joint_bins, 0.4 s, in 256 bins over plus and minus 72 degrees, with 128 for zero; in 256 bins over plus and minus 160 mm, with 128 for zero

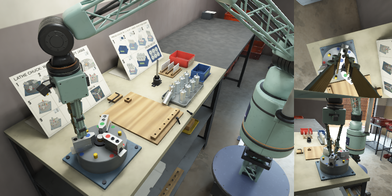R joints -55 52 61 0 68 -13, 594 813 171, 0 0 -100, 93 -37 0, 17. Torso joints 77. Base. Camera 94 1133 701, 45 -67 -58, -83 -56 1

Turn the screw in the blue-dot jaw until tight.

128 128 128 128 127 128 24 128 128 128 128
